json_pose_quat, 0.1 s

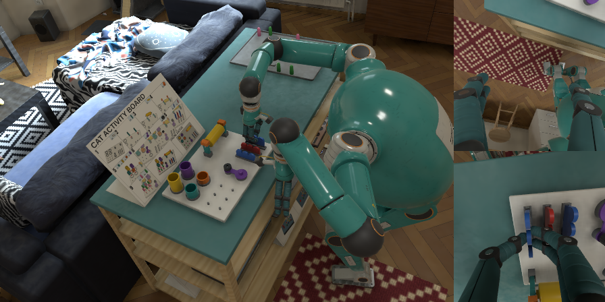R 437 51 869, 3 1 -100, 26 96 1, 2, tips 0 -10 145, 12 8 147, -12 9 146. L 241 378 1007, 0 0 -100, 0 -100 0, 126, tips 0 75 145, 12 -74 147, -12 -74 147. Base. Camera 75 1052 1923, 30 -62 -72, -94 -29 -14
{"right": {"position": [0.437, 0.051, 0.869], "rotation": [0.014, 0.132, 0.991, 0.006], "gripper": 0.002, "thumb": [0.000, -0.010, 0.145], "index": [0.012, 0.008, 0.147], "middle": [-0.012, 0.009, 0.146]}, "left": {"position": [0.241, 0.378, 1.007], "rotation": [0.000, 1.000, 0.000, 0.001], "gripper": 0.126, "thumb": [0.000, 0.075, 0.145], "index": [0.012, -0.074, 0.147], "middle": [-0.012, -0.074, 0.147]}, "base": [0.000, 0.000, 0.000]}

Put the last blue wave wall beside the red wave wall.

{"right": {"position": [0.437, 0.051, 0.864], "rotation": [0.014, 0.137, 0.990, 0.010], "gripper": 0.000, "thumb": [0.000, 0.005, 0.138], "index": [0.012, -0.004, 0.141], "middle": [-0.012, -0.001, 0.142]}, "left": {"position": [0.242, 0.378, 1.007]}}
